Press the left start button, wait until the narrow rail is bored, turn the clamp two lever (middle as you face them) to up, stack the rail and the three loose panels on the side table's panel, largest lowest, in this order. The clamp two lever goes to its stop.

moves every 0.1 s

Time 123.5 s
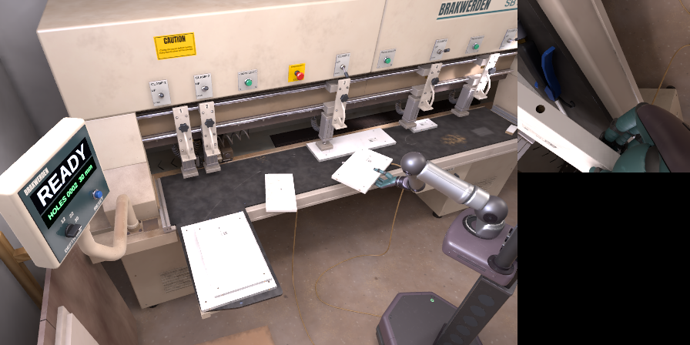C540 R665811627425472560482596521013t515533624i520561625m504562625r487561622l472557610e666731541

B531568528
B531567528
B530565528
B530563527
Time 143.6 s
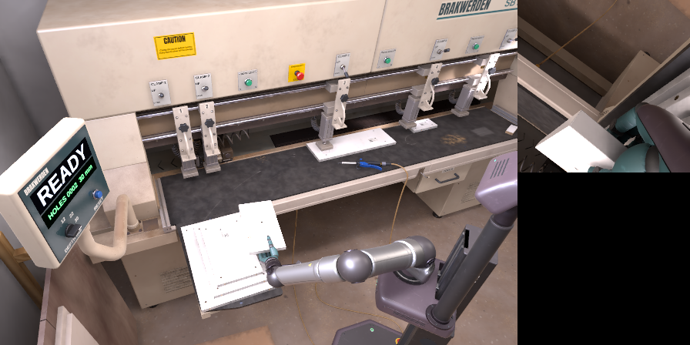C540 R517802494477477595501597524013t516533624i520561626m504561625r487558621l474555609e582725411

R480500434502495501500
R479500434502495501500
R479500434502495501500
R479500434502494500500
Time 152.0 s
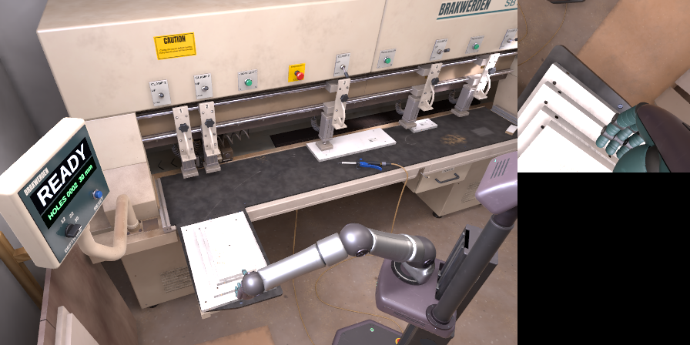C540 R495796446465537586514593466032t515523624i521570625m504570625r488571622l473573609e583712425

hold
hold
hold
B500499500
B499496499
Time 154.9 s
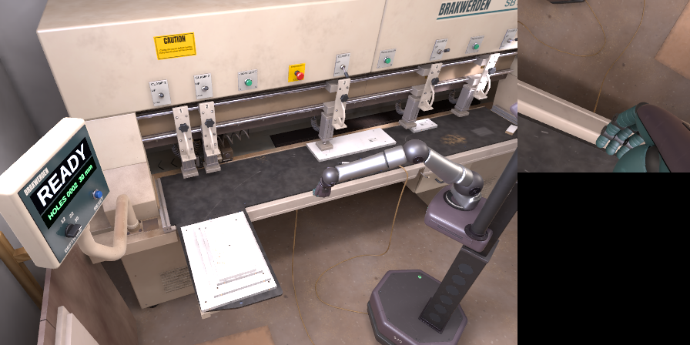C540 R585796583489537592505593463032t515523624i521570625m504570625r488571622l473573609e665711539

B487424476
B487424476
B487424476
B487425476
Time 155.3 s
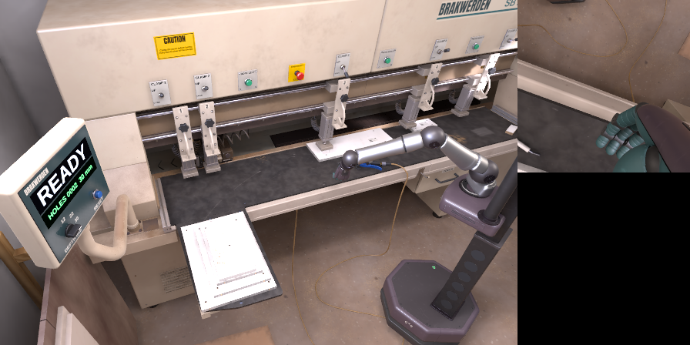C540 R619796619497537593502593463032t515523624i521570625m504570625r488571622l473573609e691712565

B487426477
B487427477
B487428477
B487430477
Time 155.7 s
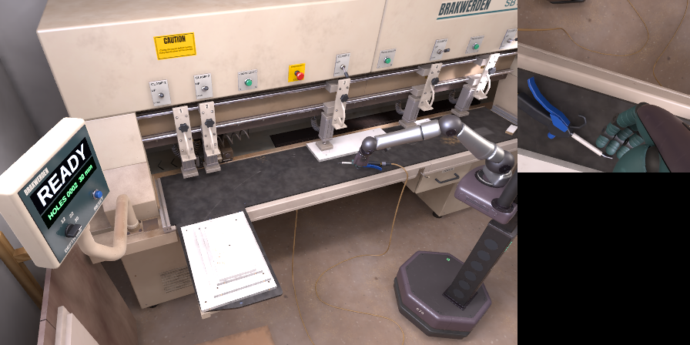C540 R646796644502537593500593463032t515523624i521570625m504570625r488571622l473573609e719712589

B488431478
B489433479
B489435480
B489438480
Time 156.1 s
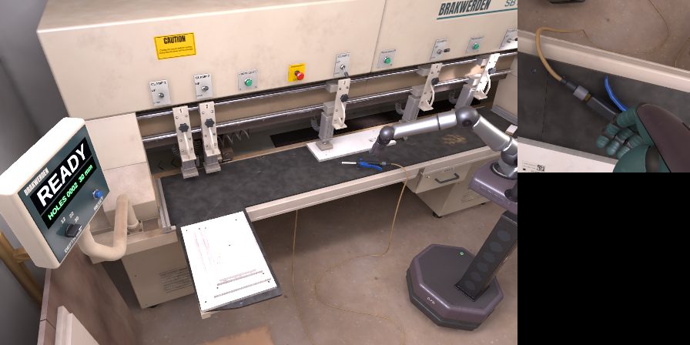C540 R677796668508537592497593463032t515523624i521570625m504570625r488571622l473573609e745712609

B490441481
B491444482
R501499500 B491447483
B491450484
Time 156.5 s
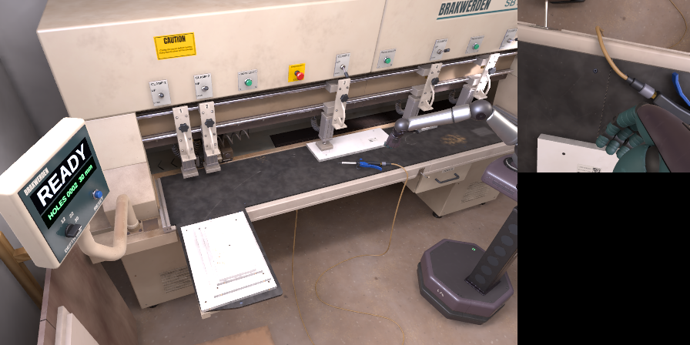C540 R703796687513537592495593463032t515523624i521570625m504570625r488571622l473573609e769712624

B492453485
B493456487
B494460488
B494465489
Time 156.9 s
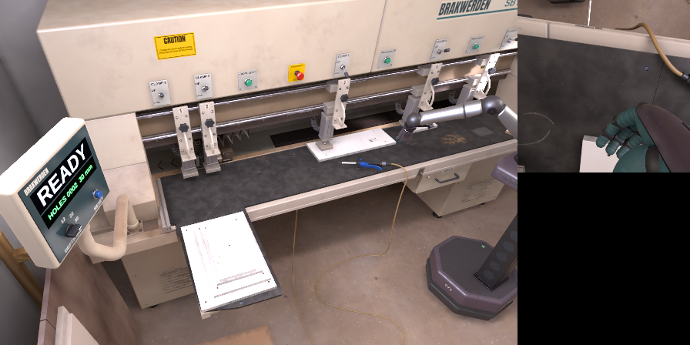C540 R727796702517537591493593463032t515523624i521570625m504570625r488571622l473573609e788712635

B495469490
B495473491
B496477493
B497481494
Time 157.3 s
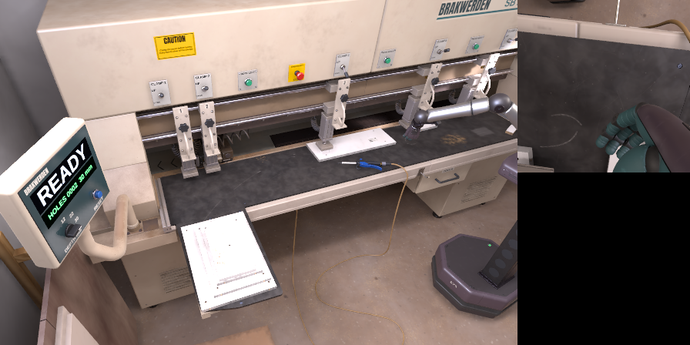C540 R740796710519537591493593463032t515523624i521570625m504570625r488571622l473573609e800712642

B498486495
B499490497
B499495498
hold
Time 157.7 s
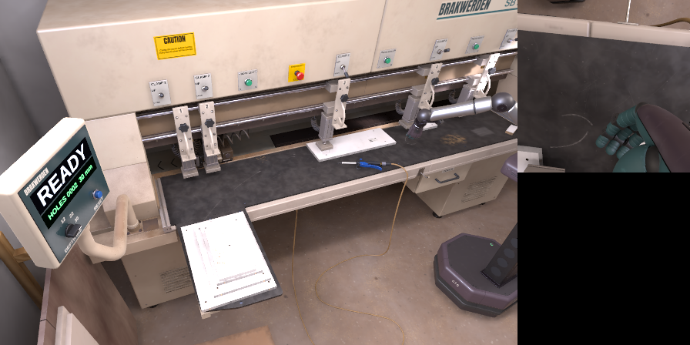C540 R744796712520537591492593463032t515523624i521570625m504570625r488571622l473573609e804712644

hold
hold
hold
hold
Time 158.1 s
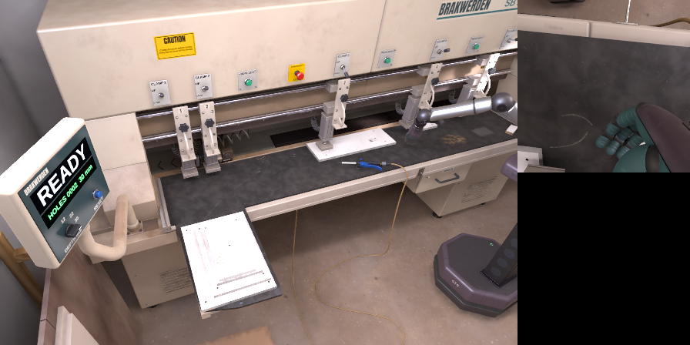C540 R744796712520537591492593463032t515523624i521570625m504570625r488571622l473573609e804712644

R511503496504502507500t500489500i500511500m500511500r500511500l500511500
R520508492507504513500t500477500i500523500m500518501r500518501l500519499
R531512488509505519500t500468499i500532499m500527501r500531500l499524495
R538513488509506521500t500475498i500525498m500523500r500521500l500517494
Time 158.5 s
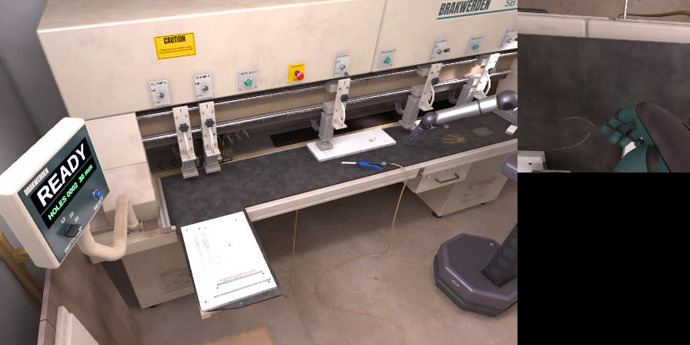C540 R750799710519534592478593471083t515497625i521598626m504593626r488596623l472595607e807706640

R542514490507506523500t500485498i500513498m500518499r500513499l500512494
R544514492505506524500r500507499
R546512496502506524500
R546510500500506524500
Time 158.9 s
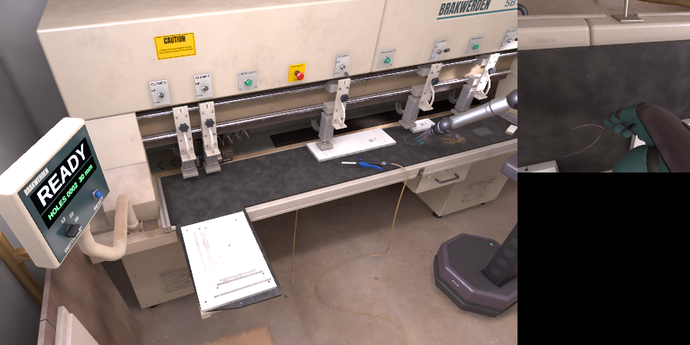C540 R763803708517534593453585478096t515488623i521606624m504606625r488606622l472604603e812699629

R546508505498505524500
R543506511496505524500
R540503517493504524500
R537501523492504524500
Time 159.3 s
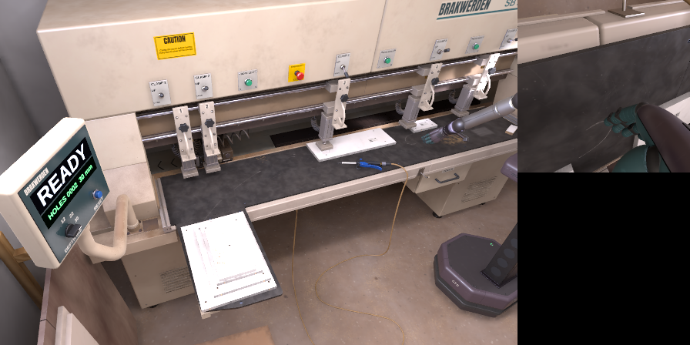C540 R776806712511542590431569476096t515488623i521606624m504606625r488607622l472604603e814696623

R534500530490504523500
R531500534489504522500
R527500539488503522500
R524500543487503521500
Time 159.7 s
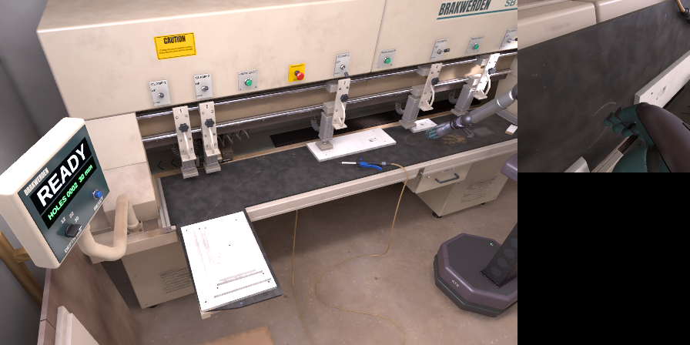C540 R785807724503555583416547472096t515488623i521606624m504606625r488607622l472604603e820692637

R522500547486502521500
R520501550485502520500
R519502553484502519500
R519505555483502518500
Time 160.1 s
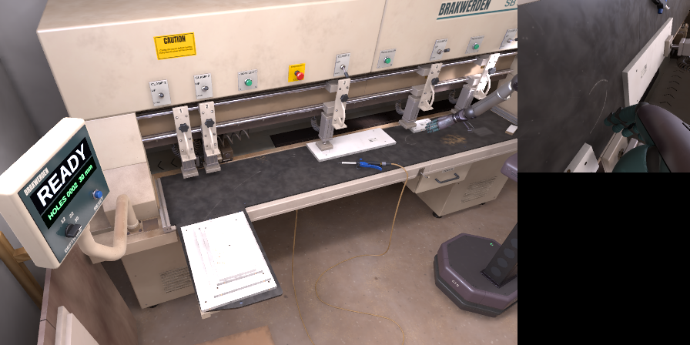C540 R789808739492568573408523468096t515488623i521606624m504606625r488607622l472604603e830692660

R520508557481502517500
R519511559481501516500
R514512560483501513500
R507511561486500509500
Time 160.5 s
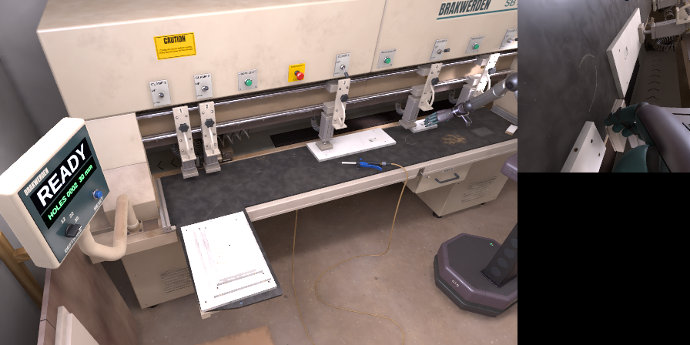C540 R793812758481579558405501467096t515488623i521606624m504606625r488607622l472604603e837701680

R496507563491500506500
R489503561
R489501544
R493499525
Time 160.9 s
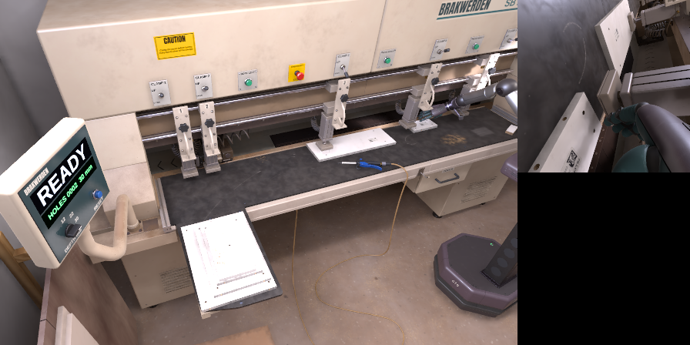C540 R790814775478582553406496467096t515488623i521606624m504606625r488607622l472604603e837715691

hold
hold
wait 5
R500499499
hold
